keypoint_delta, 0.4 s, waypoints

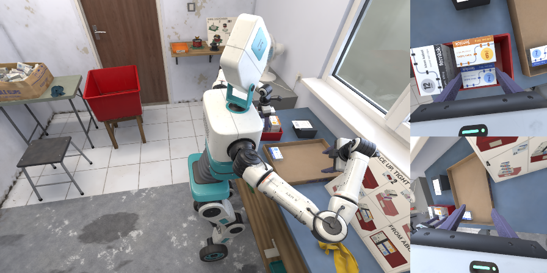R 564 730 622, 8 86 50, -21 50 -84, 78. L 410 883 1084, 18 98 0, 1 0 -100, 93. Base. Camera 955, 1 68 73, 100 -1 0

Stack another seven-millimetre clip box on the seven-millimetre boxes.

R500500500 L500499500501501485500501515
